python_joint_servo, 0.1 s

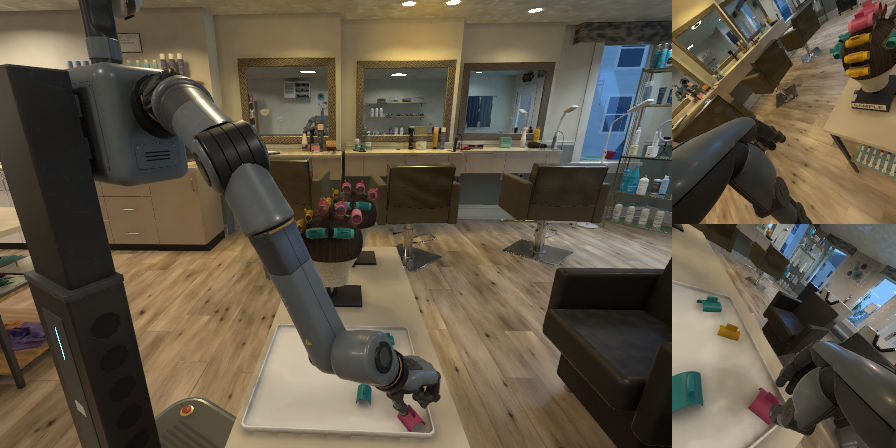R joints -39 70 -33 62 63 31 31, 107 -731 57, 12 -6 -99, 88 -45 14, 23, tips 17 27 123, 25 66 125, 6 67 125, -13 40 66. L joints 24 47 -42 131 20 -88 62, 506 128 333, 0 0 -100, -100 0 0, 96, tips 17 13 122, 29 -106 123, 6 -107 125, -18 -107 121. Torso joints 780. Base. Camera -381 -857 568, 82 49 -30, 51 -86 -1
right.servo_j([-0.689, 1.216, -0.583, 1.077, 1.092, 0.540, 0.541])
right.gripper.move(0.023)
right.move_thumb(0.017, 0.027, 0.123)
right.move_index(0.025, 0.066, 0.125)
right.move_middle(0.006, 0.067, 0.125)
right.move_ring(-0.013, 0.040, 0.066)
left.servo_j([0.412, 0.829, -0.740, 2.285, 0.342, -1.542, 1.089])
left.gripper.move(0.096)
left.move_thumb(0.017, 0.013, 0.122)
left.move_index(0.029, -0.106, 0.123)
left.move_middle(0.006, -0.107, 0.125)
left.move_ring(-0.018, -0.107, 0.121)
torso.move(0.780)
base.move(0.000, 0.000, 0.000)

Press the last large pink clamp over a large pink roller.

right.servo_j([-0.633, 1.176, -0.611, 1.024, 1.071, 0.535, 0.541])
right.gripper.move(0.016)
right.move_thumb(0.017, 0.029, 0.123)
right.move_index(0.025, 0.061, 0.125)
right.move_middle(0.006, 0.062, 0.125)
